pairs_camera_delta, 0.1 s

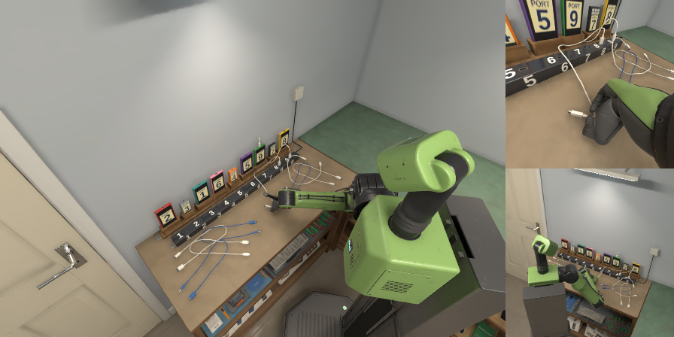R 97 191 1266, -33 68 65, 36 -55 76, 0, tips 18 37 107, 18 61 107, 6 44 74, -10 40 66. Base. Camera 1041, -3 -70 -72

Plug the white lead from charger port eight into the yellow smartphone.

position x=-1 y=+2 z=+1 rotation rx=-0.4 ry=-0.1 rz=+0.0 grip=+1 thumb thumb_x=+0 thumb_y=-1 thumb_z=-1 index index_x=+0 index_y=-1 index_z=+1 middle middle_x=+0 middle_y=+0 middle_z=+0 ring ring_x=+1 ring_y=+0 ring_z=+0 | base forward=+0 left=+0 turn_left=+0.0
